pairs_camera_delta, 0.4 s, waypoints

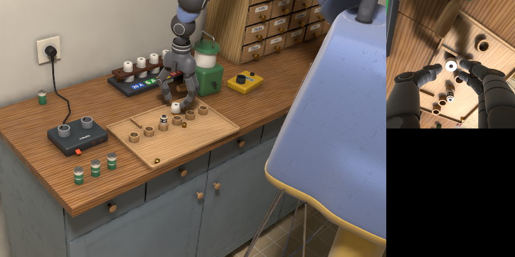R -56 -104 1694, -10 81 57, 91 30 -28, 38, tips 0 -31 177, 15 29 178, -15 30 178. Camera 1817, 9 -82 -57

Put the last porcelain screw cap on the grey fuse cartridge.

position x=-4 y=+22 z=+17 rotation rx=+0.0 ry=-2.0 rz=-1.4 grip=-1 thumb thumb_x=+0 thumb_y=+1 thumb_z=+0 index index_x=+0 index_y=+1 index_z=+0 middle middle_x=+0 middle_y=+0 middle_z=+0
